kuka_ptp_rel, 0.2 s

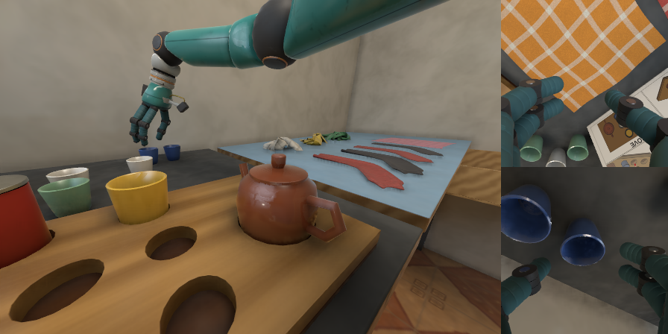R joints 110 38 -61 43 88 -77 -111, 740 -103 882, 24 29 -93, -76 65 1, 63, tips 0 -40 146, 12 40 147, -12 40 147. L joints 115 93 -66 120 -70 97 102, 424 282 975, 1 0 -100, 69 72 1, 38, tips 0 28 146, 12 -27 147, -12 -27 147. Torso joints 374. Base. Head -35 17. Camera 170 -54 942, 78 -55 -29, -58 -81 0

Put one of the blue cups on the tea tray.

R: PTP_REL {A1 -0.18, A2 -2.61, A3 0.64, A4 -5.51, A5 0.68, A6 0.58, A7 -6.42}
R: GRIP(59.2)
R: SET_thumb({thumb_x 0.0, thumb_y -1.3, thumb_z 0.0})
R: SET_index({index_x 0.0, index_y -0.9, index_z 0.0})
R: SET_middle({middle_x 0.0, middle_y -0.9, middle_z 0.0})
L: GRIP(38.2)
